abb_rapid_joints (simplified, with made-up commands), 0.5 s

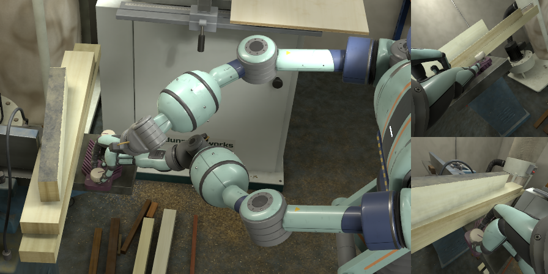R joints 85 11 -103 57 -131 69 -57, 755 -96 898, 29 21 -93, 58 -81 0, 17, tips 15 25 124, 16 70 125, 6 44 63, -10 42 57. L joints 67 -9 -93 54 14 -55 81, 665 -160 826, 30 -5 -95, -94 17 -31, 30, tips 55 -104 75, 27 -143 97, 5 -154 102, -18 -144 98. Torso joints 411. Camera 478 1079 2108, 1 -74 -67, -100 -7 6
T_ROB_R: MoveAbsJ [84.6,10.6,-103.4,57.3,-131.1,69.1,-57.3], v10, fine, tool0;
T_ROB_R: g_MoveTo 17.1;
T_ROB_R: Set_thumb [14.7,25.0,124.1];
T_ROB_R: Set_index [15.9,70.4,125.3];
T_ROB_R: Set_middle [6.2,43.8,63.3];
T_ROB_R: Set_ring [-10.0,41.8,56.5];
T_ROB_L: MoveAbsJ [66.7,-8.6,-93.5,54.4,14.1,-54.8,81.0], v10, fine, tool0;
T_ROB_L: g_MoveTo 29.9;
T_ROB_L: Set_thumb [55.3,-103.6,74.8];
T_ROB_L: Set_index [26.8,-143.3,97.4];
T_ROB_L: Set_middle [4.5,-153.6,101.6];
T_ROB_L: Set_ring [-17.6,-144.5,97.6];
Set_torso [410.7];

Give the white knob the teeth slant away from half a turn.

T_ROB_R: MoveAbsJ [82.3,2.5,-102.8,47.2,-133.1,80.0,-36.9], v100, fine, tool0;
T_ROB_R: g_MoveTo 2.4;
T_ROB_R: Set_thumb [16.8,43.8,119.0];
T_ROB_R: Set_index [17.4,54.0,121.2];
T_ROB_R: Set_middle [6.2,44.8,62.6];
T_ROB_R: Set_ring [-10.0,42.3,56.1];
T_ROB_L: MoveAbsJ [66.4,-9.8,-93.0,51.2,18.9,-54.0,77.3], v30, fine, tool0;
T_ROB_L: g_MoveTo 16.7;
T_ROB_L: Set_index [27.7,-147.4,89.0];
T_ROB_L: Set_middle [5.2,-131.4,120.6];
T_ROB_L: Set_ring [-17.6,-142.5,100.6];
